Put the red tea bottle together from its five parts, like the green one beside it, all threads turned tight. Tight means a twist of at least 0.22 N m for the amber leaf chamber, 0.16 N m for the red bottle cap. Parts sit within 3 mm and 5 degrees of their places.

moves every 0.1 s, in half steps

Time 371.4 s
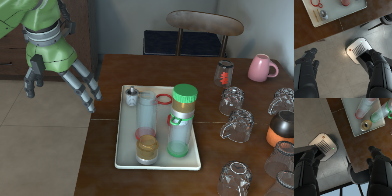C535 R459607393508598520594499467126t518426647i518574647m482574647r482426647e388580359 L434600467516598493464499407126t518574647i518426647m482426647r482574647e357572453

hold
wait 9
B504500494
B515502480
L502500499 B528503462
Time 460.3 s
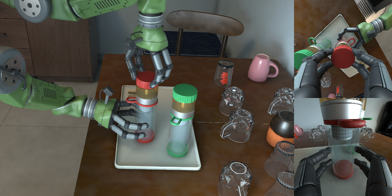C535 R505658435597518486486500401054t518465646i518536646m482535646r482465646e424592393 L506619434501600499430501571043t519529646i518470646m482470646r482530646e433576454

L497498499500610500500
L497498499500608500500
L497498499500608500500e504500499
Re499500498 L497498499500610500500e502492499
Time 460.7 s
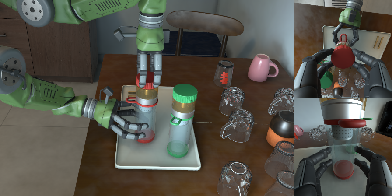C535 R505658435597518486486500401054t518465646i518536646m482535646r482465646e424591393 L506619434500600499501501600043t519529646i518470646m482470646r482530646e434578454

L498498501500610500500
L497498499500610500500e504502499
L499498498499608498500e502498499
Rm499467491 L497498499499610498500e500494500
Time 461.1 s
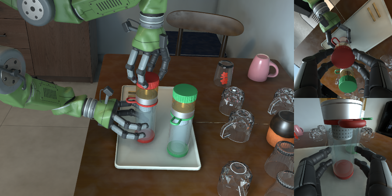C535 R505658435597518486486500401054t518465646i518536646m482535646r482465646e424592393 L506619434499600499572502569043t519529646i518470646m482470646r482530646e435577454

L497498499500610500500
L497498499502610499500e503502497
L499498498501610497500e499498498
Re499504496 L497498499499610498500t499479493i501532488m501532488r501468488
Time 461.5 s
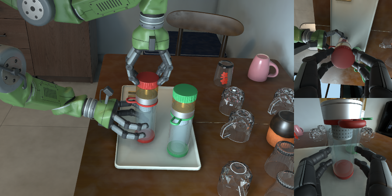C535 R505658435597518486486500401054t518465646i518536646m482535646r482465646e424591393 L506619435499600500600501497043t519529646i518470646m482470646r482530646e435577454

L497498499500610500500i501532488m501532488r501468488e502502499
L497498499500608500500i501532488m501532488r501468488
L497498499500602500500i501532488m501531488r501468488
L497498499500566500500i501532488m501531488r501468488
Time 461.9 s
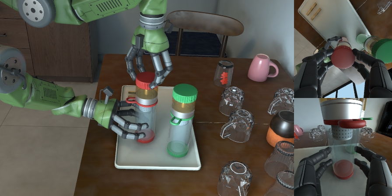C535 R505658435597518486486500401054t518465646i518536646m482535646r482465646e424591393 L506619435499600501569501428043t519529646i518470646m482470646r482530646e435579454

Li502532489m502531489r502468489
Li502532489m502531489r502468489
Li502532489m502531489r502468489
Lt499484495i501525492m501524492r501475492
Lt500494499i500509499m500509499r500491499
Lt500501500i500499500m500499500r500501500
Lt500501500i500499500m500499500r500501500
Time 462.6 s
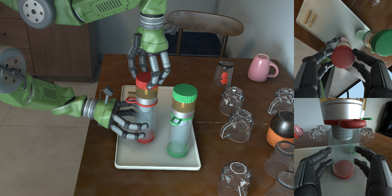C535 R505658435597518487486500401054t518465646i518536646m482535646r482465646e424591393 L506619434499600501561501421046t519530646i518469647m482468646r482532647e435579454

L497498499500496500500t500502500i500499500m500499500r500501500
L499498498500478500500t500502500i500499500m500499500r500502500
L497500499500456500500t500505500i500495500m500496500r500505500
L497500499499428498500t499505500i500494500m500495500r500506500
